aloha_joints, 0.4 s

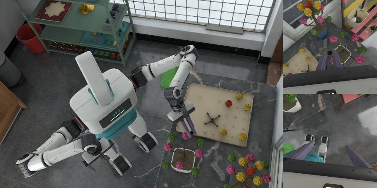R joints 147 50 -106 118 -45 98 -113, 300 -199 329, 0 0 -100, 0 -100 0, 128. L joints 127 57 -96 120 -90 83 -122, 489 223 315, 57 -5 -82, -8 -100 0, 18. Torso joints 246. Base. Camera 865 -186 1671, -46 23 -85, 63 76 -14
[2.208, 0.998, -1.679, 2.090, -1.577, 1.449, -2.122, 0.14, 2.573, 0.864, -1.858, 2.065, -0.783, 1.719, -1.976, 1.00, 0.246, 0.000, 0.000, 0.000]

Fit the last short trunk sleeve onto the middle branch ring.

[2.207, 0.745, -1.675, 1.966, -1.565, 1.426, -2.020, 0.00, 2.573, 0.864, -1.858, 2.066, -0.783, 1.717, -1.975, 1.00, 0.246, 0.000, 0.000, 0.000]
